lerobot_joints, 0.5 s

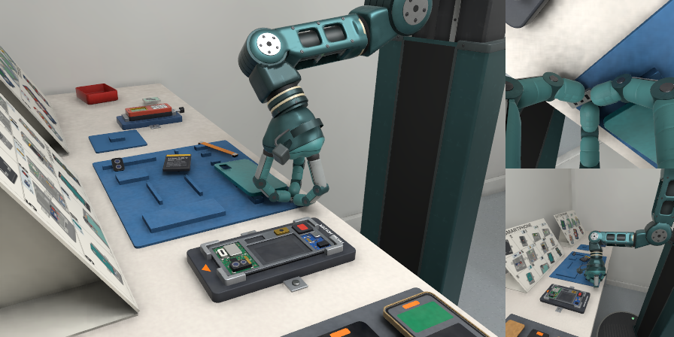R joints 16 -9 93 37 -98 71, 304 5 4, 0 0 -100, 7 -100 0, 10, tips 0 -15 137, 9 5 135, -13 7 136. Torso joints 826. Base. Camera 807 496 369, -59 -70 -40, -76 65 0
{"j1.pos": 15.8, "j2.pos": -8.9, "j3.pos": 92.7, "j4.pos": 37.4, "j5.pos": -97.6, "j6.pos": 71.0, "grip.pos": 7, "thumb_x.pos": 0.0, "thumb_y.pos": -14.6, "thumb_z.pos": 136.7, "index_x.pos": 8.9, "index_y.pos": 5.2, "index_z.pos": 134.8, "middle_x.pos": -12.7, "middle_y.pos": 7.3, "middle_z.pos": 136.3, "t1.pos": 826.1, "forward.pos": 0.0, "left.pos": 0.0, "turn_left.pos": 0.0}

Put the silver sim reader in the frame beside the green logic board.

{"j1.pos": 10.1, "j2.pos": -5.7, "j3.pos": 96.4, "j4.pos": 36.9, "j5.pos": -100.6, "j6.pos": 77.6, "grip.pos": 0, "thumb_x.pos": 0.0, "thumb_y.pos": -10.6, "thumb_z.pos": 133.7, "index_x.pos": 7.9, "index_y.pos": 4.3, "index_z.pos": 133.6, "middle_x.pos": -8.2, "middle_y.pos": 4.6, "middle_z.pos": 133.1, "t1.pos": 826.0, "forward.pos": 0.0, "left.pos": 0.0, "turn_left.pos": 0.0}
